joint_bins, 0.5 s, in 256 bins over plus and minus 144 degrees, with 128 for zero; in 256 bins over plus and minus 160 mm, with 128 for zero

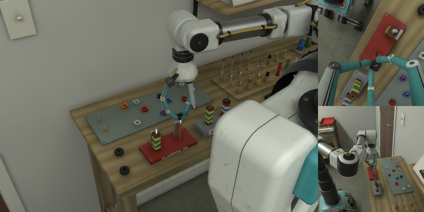R joints 74 60 -84 129 81 -90 77, 443 -223 110, -5 1 -100, 99 -14 -5, 15, tips 0 -5 199, 16 9 199, -16 9 199. Torso joints 419. Camera -102 308 748, 61 -49 -62, -63 -78 -1

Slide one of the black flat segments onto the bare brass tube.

126 128 127 127 125 130 128 0 128 128 128 128 128 128 129 128 128 128
